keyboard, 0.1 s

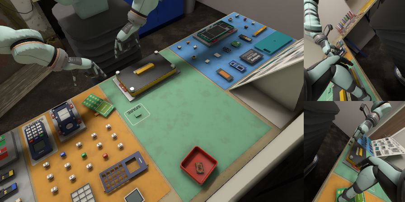R -248 430 422, 0 100 0, 94 0 34, 60, tips 13 -10 103, 13 89 104, 5 36 62. L -130 430 562, -2 100 0, 81 1 58, 61, tips 13 11 103, 13 -89 103, 5 -37 63. Base. Camera 500, -7 80 59, 100 9 0

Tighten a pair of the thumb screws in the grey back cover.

R> d1 w1 q1 x2 thumb 0 4 1 index 0 -5 0 L> d1 q1 x2 thumb 0 -3 1 index -1 6 1
